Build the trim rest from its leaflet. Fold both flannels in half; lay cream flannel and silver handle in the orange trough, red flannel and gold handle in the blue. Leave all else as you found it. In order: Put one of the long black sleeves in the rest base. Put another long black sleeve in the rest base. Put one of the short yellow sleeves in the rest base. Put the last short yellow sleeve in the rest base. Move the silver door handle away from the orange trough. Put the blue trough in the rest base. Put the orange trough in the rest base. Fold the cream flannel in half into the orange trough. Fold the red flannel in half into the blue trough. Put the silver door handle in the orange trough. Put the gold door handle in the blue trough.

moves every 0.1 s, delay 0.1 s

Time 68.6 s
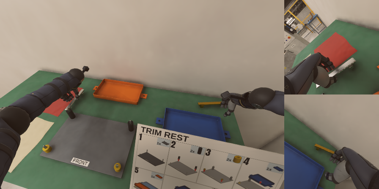C544 R603626350500600500523500597038t516520624i521573625m504573625r488574622l472576610e634546261 L399639388499600500596501473026t515475625i521434626m504434625r488436621l473438609e404578302 E503545

R481514510500501500500 L517468493500512500500t501500500l500493500
R490508505 L528477489500519499500t500497500l500497500
L536488486500525499500
L539496484499527500500
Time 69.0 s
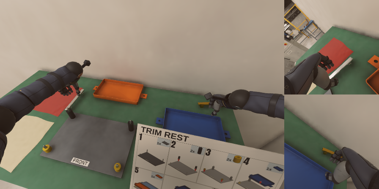C544 R595632355500600500524500597038t515521624i521573625m504574626r488574622l472576610e629548271 L406627385500600501590500457040t515481625i521426626m504427625r488427622l473425609e397574299 E503545

L541499483499528500500
L541500483500528500500e488498489
L540500484500528499500e491498492
L540501484499528499500e493499493
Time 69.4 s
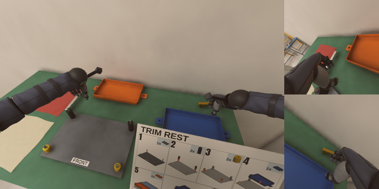C544 R595632355500600500524500597038t515521624i521573625m504574626r488574622l472576610e629548271 L424626378499600500564501423039t515480625i521426626m504427625r488426622l473424609e390574293 E503545

L541501484499528499500e495499495
L541500484500528500500e496498497
L540500484500528500500
L540500484500528499500
